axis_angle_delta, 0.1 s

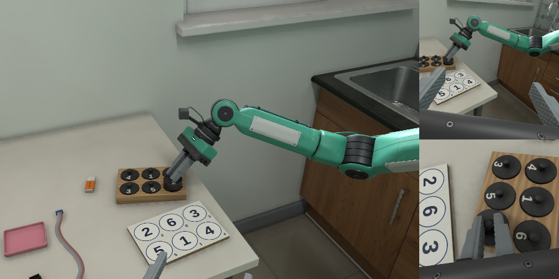R 804 -302 863, 51 47 -72, 68 -74 0, 13. L 611 153 1065, 1 -99 -13, -100 0 -6, 110. Camera 526 523 1521, 19 -83 -53, -97 -24 3

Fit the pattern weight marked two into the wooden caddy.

right position: 0.0 -0.1 -0.2; rotation: 0.81 -0.53 0.26 0.1; gripper: 0.0
left position: 0.0 0.0 0.0; rotation: -0.28 -0.96 0.04 0.1
